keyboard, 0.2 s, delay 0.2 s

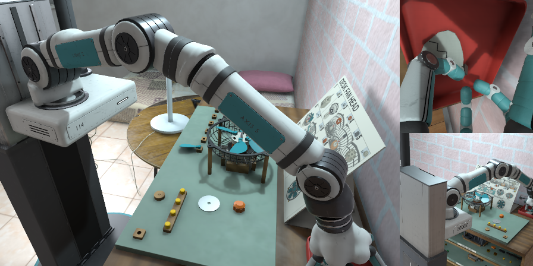R 291 530 307, 34 91 -21, 40 -35 -85, 21, tips 0 -18 132, 112 -36 129, 11 15 133, -11 15 133, -113 -37 129. Base. Camera 567, 0 52 85, 100 0 0

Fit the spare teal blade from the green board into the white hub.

> r38 w1 x5 thumb 0 1 0 index 1 0 -1 middle 0 -1 0 ring 1 -1 0 little 0 1 0
